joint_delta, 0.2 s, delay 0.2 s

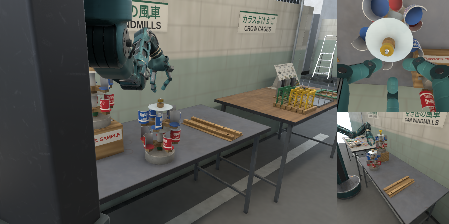R joints -21 61 66 -36 -104 -115, 662 169 378, 14 13 -98, -56 83 2, 33, tips 0 -28 153, 23 14 153, -17 10 152. Torso joints 716. Base. Camera -356 -364 643, 86 40 -32, 43 -90 2

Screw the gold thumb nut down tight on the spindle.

R560468547719624212504t500501500i500500500m494504500 B500500500
